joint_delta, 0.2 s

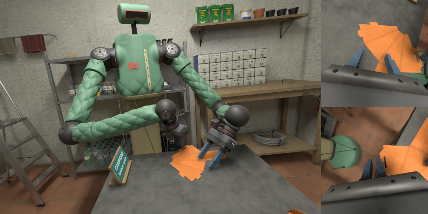R joints 43 21 -63 106 -112 91 -46, 598 110 779, -23 33 -91, 88 47 -5, 13. L joints 26 31 -27 98 -106 81 -54, 761 156 776, 5 -67 -74, -100 -9 0, 62. Torso joints 686. Camera 1266 -99 1134, -96 18 -23, 21 97 -10

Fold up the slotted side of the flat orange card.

R502503506511493494514501 L498500498501494496498501
